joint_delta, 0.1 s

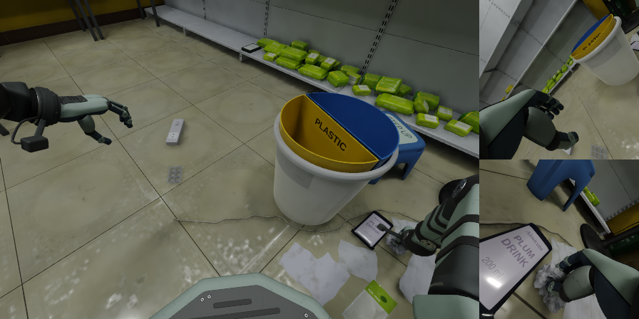R joints 99 49 -14 85 0 26 11, 350 -602 29, 0 0 -100, 52 -85 0, 11, tips 13 28 104, 18 52 105, 3 52 105, -11 49 103. L joints 155 58 40 104 32 -29 -72, 515 228 479, 18 -18 -97, -68 69 -25, 44, tips 13 -11 104, 17 -67 105, 4 -68 106, -11 -68 102. Torso joints 51. Base. Head -6 48. Camera 130 -8 783, 66 -7 -74, -10 -99 0

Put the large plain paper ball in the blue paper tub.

R522500486513500499496498t499502499i500499500m500499500r501499500 L500500500500500500500499t500500500i500500500r500500500 B500500500 E499500
